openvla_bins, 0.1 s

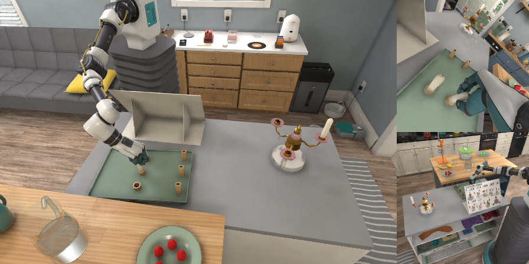R -246 119 931, 3 74 67, 99 6 -10, 13, tips 14 30 124, 24 56 125, 6 58 125, -10 40 61, -21 40 55. Base. Camera 798, -3 -74 -68

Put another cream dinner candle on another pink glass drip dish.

128 127 127 128 128 128 0 128 128 128 128 128 128 128 128 128 128 128 128 128 129 127 128 128 128
